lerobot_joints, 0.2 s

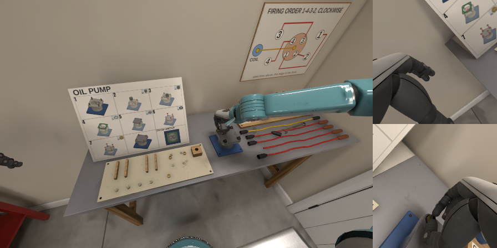R joints 118 60 -125 122 49 -54 77, 509 -260 62, 0 0 -100, 100 4 0, 2, tips 17 33 106, 18 57 108, 6 43 74. L joints 50 111 -44 134 77 -46 40, 399 410 150, 0 0 -100, -100 0 0, 96, tips 15 12 123, 21 -106 124, 4 -106 125. Torso joints 252. Base. Head -14 44. Camera 170 -20 480, 69 -18 -70, -25 -97 0
{"right_j1.pos": 117.9, "right_j2.pos": 59.9, "right_j3.pos": -124.7, "right_j4.pos": 122.1, "right_j5.pos": 48.7, "right_j6.pos": -54.2, "right_j7.pos": 76.5, "right_grip.pos": 2, "right_thumb_x.pos": 17.5, "right_thumb_y.pos": 33.3, "right_thumb_z.pos": 106.1, "right_index_x.pos": 18.4, "right_index_y.pos": 57.2, "right_index_z.pos": 108.2, "right_middle_x.pos": 6.0, "right_middle_y.pos": 43.3, "right_middle_z.pos": 74.1, "left_j1.pos": 49.8, "left_j2.pos": 111.1, "left_j3.pos": -44.3, "left_j4.pos": 133.7, "left_j5.pos": 76.7, "left_j6.pos": -46.1, "left_j7.pos": 40.0, "left_grip.pos": 100, "left_thumb_x.pos": 15.2, "left_thumb_y.pos": 12.0, "left_thumb_z.pos": 123.1, "left_index_x.pos": 21.2, "left_index_y.pos": -105.7, "left_index_z.pos": 124.2, "left_middle_x.pos": 4.1, "left_middle_y.pos": -106.2, "left_middle_z.pos": 125.3, "t1.pos": 252.1, "forward.pos": 0.0, "left.pos": 0.0, "turn_left.pos": 0.0, "pan.pos": -14.2, "tilt.pos": 44.4}

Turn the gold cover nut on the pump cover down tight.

{"right_j1.pos": 114.2, "right_j2.pos": 53.9, "right_j3.pos": -120.4, "right_j4.pos": 122.8, "right_j5.pos": 47.7, "right_j6.pos": -71.7, "right_j7.pos": 99.3, "right_grip.pos": 0, "right_thumb_x.pos": 18.4, "right_thumb_y.pos": 43.0, "right_thumb_z.pos": 101.4, "right_index_x.pos": 20.3, "right_index_y.pos": 47.2, "right_index_z.pos": 101.8, "right_middle_x.pos": 6.0, "right_middle_y.pos": 43.3, "right_middle_z.pos": 71.1, "left_j1.pos": 49.8, "left_j2.pos": 111.0, "left_j3.pos": -44.3, "left_j4.pos": 133.6, "left_j5.pos": 76.7, "left_j6.pos": -46.1, "left_j7.pos": 40.0, "left_grip.pos": 100, "left_thumb_x.pos": 15.2, "left_thumb_y.pos": 12.0, "left_thumb_z.pos": 123.1, "left_index_x.pos": 21.2, "left_index_y.pos": -105.7, "left_index_z.pos": 124.2, "left_middle_x.pos": 4.1, "left_middle_y.pos": -106.2, "left_middle_z.pos": 125.3, "t1.pos": 252.1, "forward.pos": 0.0, "left.pos": 0.0, "turn_left.pos": 0.0, "pan.pos": -14.2, "tilt.pos": 44.4}
